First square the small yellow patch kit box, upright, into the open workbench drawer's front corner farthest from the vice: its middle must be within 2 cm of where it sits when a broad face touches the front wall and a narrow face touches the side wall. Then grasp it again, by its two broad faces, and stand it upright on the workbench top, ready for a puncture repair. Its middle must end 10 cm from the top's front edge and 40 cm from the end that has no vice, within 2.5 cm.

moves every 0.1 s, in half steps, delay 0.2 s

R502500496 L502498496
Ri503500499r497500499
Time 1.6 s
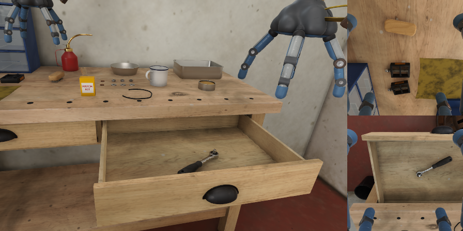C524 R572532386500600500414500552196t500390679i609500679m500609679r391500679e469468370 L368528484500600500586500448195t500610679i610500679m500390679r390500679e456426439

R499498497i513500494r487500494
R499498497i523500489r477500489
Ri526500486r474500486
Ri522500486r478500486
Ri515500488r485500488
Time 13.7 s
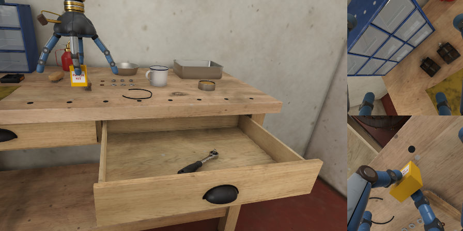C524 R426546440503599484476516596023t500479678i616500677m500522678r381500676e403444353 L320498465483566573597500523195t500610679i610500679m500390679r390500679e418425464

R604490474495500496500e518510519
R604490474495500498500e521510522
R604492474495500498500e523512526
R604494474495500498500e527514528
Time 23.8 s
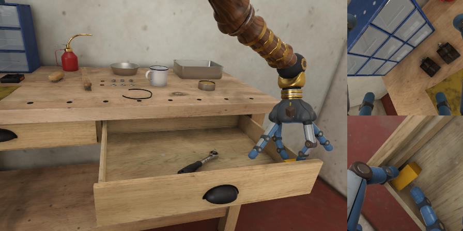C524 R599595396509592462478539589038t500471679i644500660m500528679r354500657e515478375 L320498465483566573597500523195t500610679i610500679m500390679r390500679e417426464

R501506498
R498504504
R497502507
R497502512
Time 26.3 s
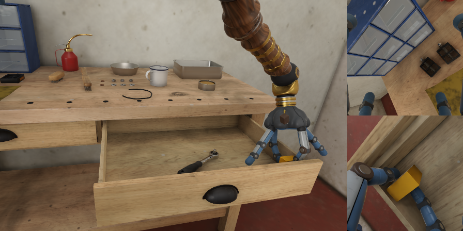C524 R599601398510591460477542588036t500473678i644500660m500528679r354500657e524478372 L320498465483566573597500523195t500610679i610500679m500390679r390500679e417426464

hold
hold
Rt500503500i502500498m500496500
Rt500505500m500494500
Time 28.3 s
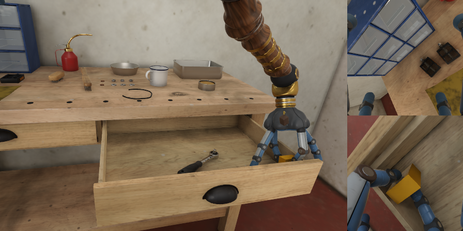C524 R599600398511591460477541588024t500478678i625500673m500522679r377500673e522478372 L320498465483566573597500523195t500610679i610500679m500390679r390500679e417426464

R487450509i495500502r504500502e465488524
R482442512e455488526
R475434517500500500500
R465430524501500503500i496500502
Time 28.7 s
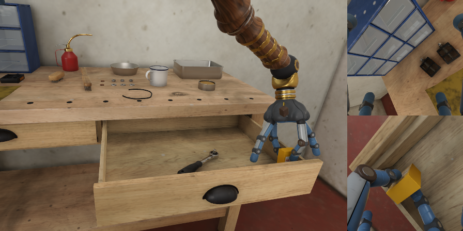C524 R597592400511591461477541588024t500478678i621500675m500522679r384500676e511476378 L320498465483566573597500523195t500610679i610500679m500390679r390500679e417426464

R456428531501500503500
R450426534504500502500
R446424537504500502500e439470528
R443424538504500502500e444466527
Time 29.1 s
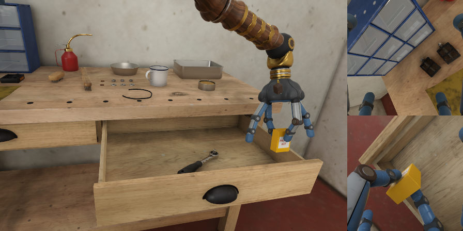C524 R588576407510592463477538589024t500478678i616500677m500522679r384500677e495472383 L320498465483566573597500523195t500610679i610500679m500390679r390500679e417426464

R441426539504502502500e448466523
R441430539503502503500e453468521
R440438545503500503500e459468519
R438450551503500503500e463470514
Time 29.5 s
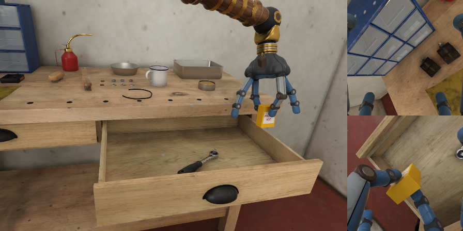C524 R575560416509594467477534591024t500478678i616500677m500522679r384500677e480465388 L320498465483566573597500523195t500610679i610500679m500390679r390500679e417426464

R433466556504500502500e470472513
R429480560504500502500e475476511
R427490564504500502500e483480510
R426496568504500502500e487480509
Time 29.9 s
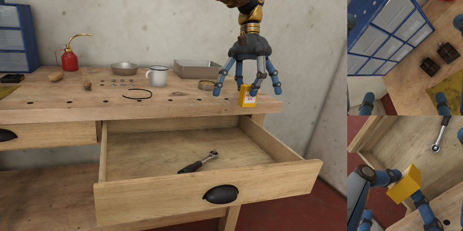C524 R561551428508595470476531592024t500478678i616500677m500522679r384500677e471460390 L320498465483566573597500523195t500610679i610500679m500390679r390500679e417426464

R426500568505500502500e492480512
R426502568505500502500e495482511
R426500568505500502500e501482512
R426500568505500502500e506480511
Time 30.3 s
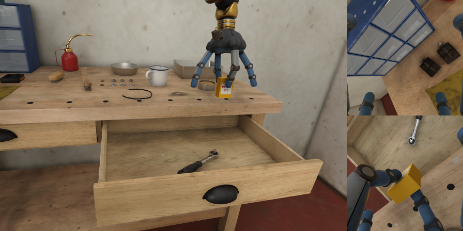C524 R544550444507596472476528593024t500478678i616500677m500522679r384500677e467456392 L320498465483566573597500523195t500610679i610500679m500390679r390500679e417426464

R427500566505500502500e511480514
R430500563505500502500e516482514
R441498553505500502500e520484513
R453498540e523486512
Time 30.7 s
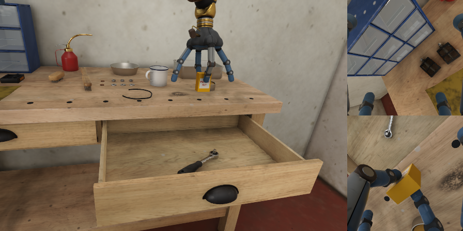C524 R526551462506597475476525594024t500478678i616500677m500522679r384500677e467452394 L320498465483566573597500523195t500610679i610500679m500390679r390500679e417426464

R468498527504500502500e520490509
R482498516504500502500
R491498505
hold
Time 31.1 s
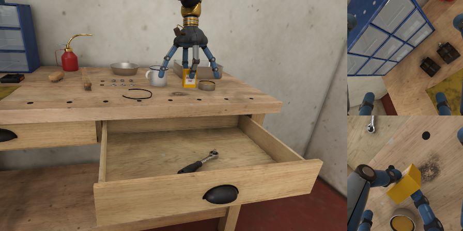C524 R518551469506597477476524594024t500478678i616500677m500522679r384500677e470450396 L320498465483566573597500523195t500610679i610500679m500390679r390500679e417426464

hold
hold
hold
R502498496
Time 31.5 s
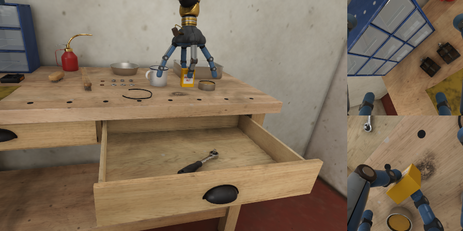C524 R518551469505597477475523594024t500478678i616500677m500522679r384500677e469450396 L320498465483566573597500523195t500610679i610500679m500390679r390500679e417426464

hold
R502498495
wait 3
R501504498
R502512496
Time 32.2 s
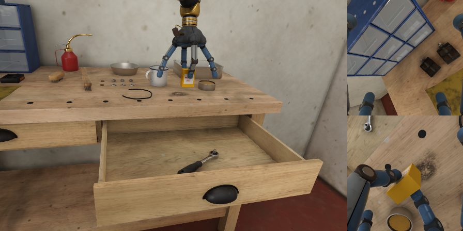C524 R518551469505597478475523594024t500478678i616500677m500522679r384500677e469450395 L320498465483566573597500523195t500610679i610500679m500390679r390500679e417426464

R502522496502498501500
R499528497
R500528496503498499500
R502526495
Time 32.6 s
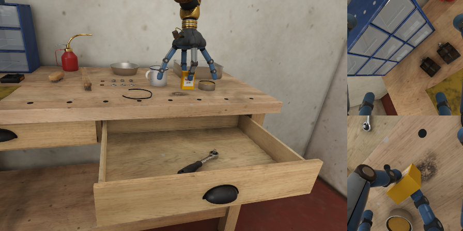C524 R518555470505597478475523594024t500478678i616500677m500522679r384500677e473452395 L320498465483566573597500523195t500610679i610500679m500390679r390500679e417426464

R502520496
R502514496
R500508496
R500504496t500506497m500489494
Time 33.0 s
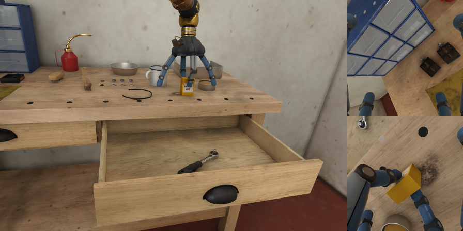C524 R518561470506597479474522594024t500478678i616500677m500522679r384500677e475454394 L320498465483566573597500523195t500610679i610500679m500390679r390500679e417426464

Rt500502499m500496498
Rt500499500m500501500
Rt500499500m500502501
Rt500498499m500503500
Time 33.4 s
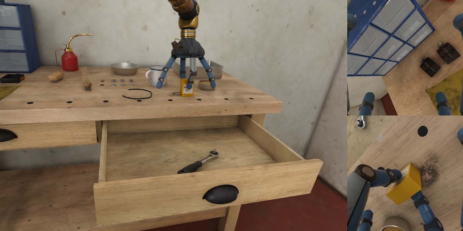C524 R518562470506598479474522594024t500477678i616500677m500521678r384500677e476454394 L320498465483566573597500523195t500610679i610500679m500390679r390500679e417426464

Rt500498499m500503500
Rt500496500m500505500
Ri502500499r498500499
hold
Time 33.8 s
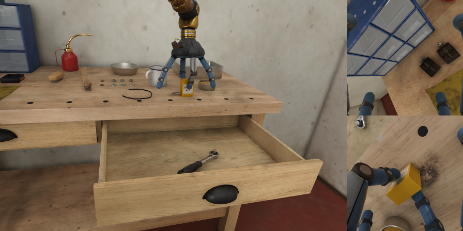C524 R518562470506598479474522594031t500474678i616500677m500525679r384500677e476454394 L320498465483566573597500523195t500610679i610500679m500390679r390500679e417426464

hold
Ri506500497m500501500r494500497
Ri516500491r485500492
Ri517500490m500501500r483500490
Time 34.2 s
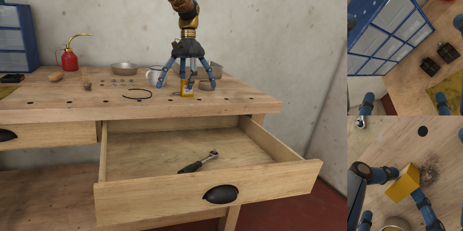C524 R518562470506598479474522594036t500472678i618500676m500528679r382500676e476454394 L320498465483566573597500523195t500610679i610500679m500390679r390500679e417426464

Ri516500489r484500490
Ri515500489r487500491
Rt500497501i511500491m500503500r490500493
R500492496t500493501i508500494m500506500r492500494
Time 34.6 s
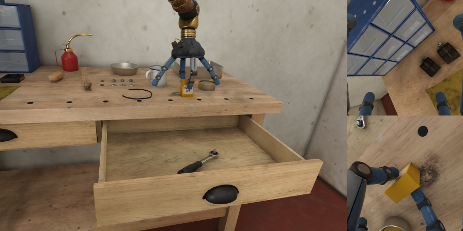C524 R518562470506598479474522594037t500472678i638500664m500529679r363500664e476454394 L320498465483566573597500523195t500610679i610500679m500390679r390500679e417426464

R500484496r495500496
R500474496t500496500
R501464494r499500499
R501454492e485480509
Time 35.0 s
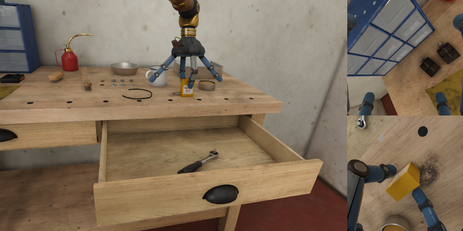C524 R518559470506598479474522594049t500465679i646500658m500534679r354500658e473454394 L320498465483566573597500523195t500610679i610500679m500390679r390500679e417426464

R503446488498500499500e481476509
R505434478e468478503
R508424468e456478500
R509416465
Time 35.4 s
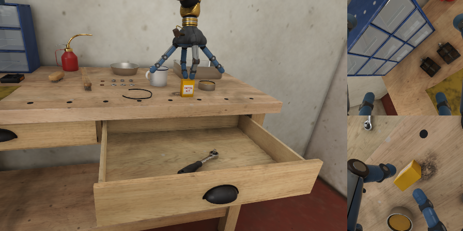C524 R519548467506598479474522594050t500465679i646500658m500534679r354500658e464449394 L320498465483566573597500523195t500610679i610500679m500390679r390500679e417426464

R508420462
R507438470
R506460481
R505482489
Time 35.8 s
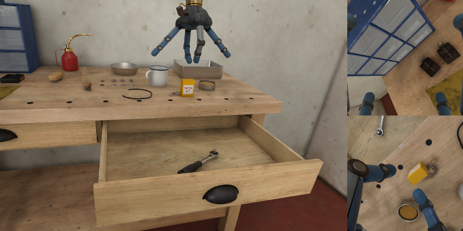C524 R520532461506598480474521594050t500465679i646500658m500534679r354500658e453445393 L320498465483566573597500523195t500610679i610500679m500390679r390500679e418426464

hold
hold
hold
hold
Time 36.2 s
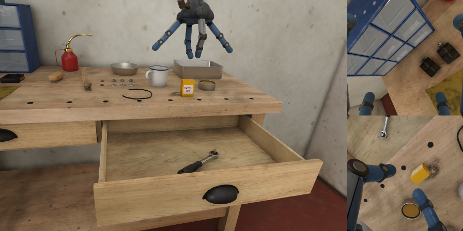C524 R521530460506597478474523594050t500465679i646500658m500534679r354500658e453445393 L320498465483566573597500523195t500610679i610500679m500390679r390500679e418426464

hold
hold
R502498496
hold
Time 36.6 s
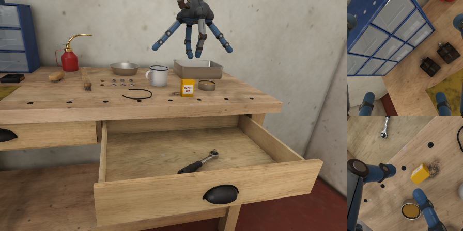C524 R520530460506597478474523594050t500465679i646500658m500534679r354500658e453445393 L320498465483566573597500523195t500610679i610500679m500390679r390500679e417426464

hold
hold
hold
hold
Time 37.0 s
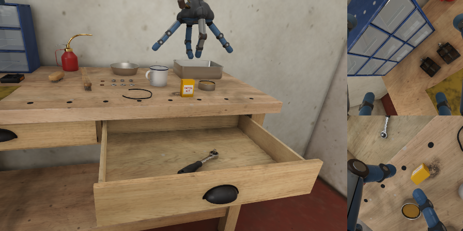C524 R521530460506597478474523594050t500465679i646500658m500534679r354500658e453445393 L320498465483566573597500523195t500610679i610500679m500390679r390500679e418426464

hold
hold
hold
hold
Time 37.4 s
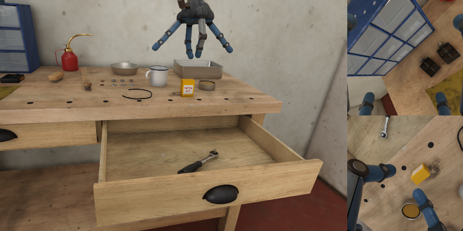C524 R521529460506597478474523594050t500465679i646500658m500534679r354500658e453445393 L320498465483566573597500523195t500610679i610500679m500390679r390500679e418426464

done
